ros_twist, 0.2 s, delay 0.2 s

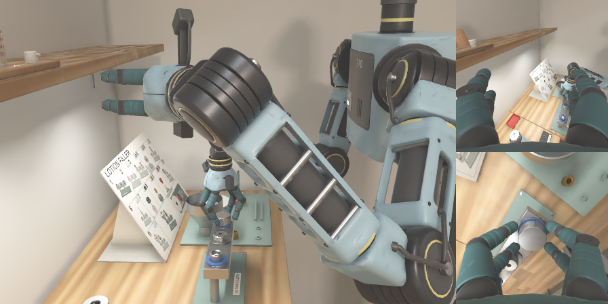R 420 -105 138, 0 0 -100, -82 -57 0, 38, tips 18 -27 131, 19 28 131, -19 27 131, -19 -27 131. L 461 310 532, 48 -87 -10, -88 -48 -9, 112, tips 19 66 131, 19 -66 131, -19 -66 131, -19 66 131. Base. Camera 323 864 619, 8 -95 -30, -100 -7 -3

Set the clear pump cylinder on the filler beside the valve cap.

right_twist: {linear: {x: 0.001, y: -0.002, z: 0.007}, angular: {x: -0.01, y: 0.00, z: 2.01}}
right_gripper: {position: 0.038}
right_thumb: {thumb_x: 0.000, thumb_y: 0.000, thumb_z: 0.000}
right_index: {index_x: 0.000, index_y: 0.000, index_z: 0.000}
right_middle: {middle_x: 0.000, middle_y: 0.000, middle_z: 0.000}
right_ring: {ring_x: 0.000, ring_y: 0.000, ring_z: 0.000}
left_twist: {linear: {x: 0.000, y: 0.000, z: 0.000}, angular: {x: 0.00, y: 0.00, z: 0.00}}
left_gripper: {position: 0.112}
left_thumb: {thumb_x: 0.000, thumb_y: 0.000, thumb_z: 0.000}
left_index: {index_x: 0.000, index_y: 0.000, index_z: 0.000}
left_middle: {middle_x: 0.000, middle_y: 0.000, middle_z: 0.000}
left_ring: {ring_x: 0.000, ring_y: 0.000, ring_z: 0.000}
cmd_vel: {linear: {x: 0.000, y: 0.000}, angular: {z: 0.00}}
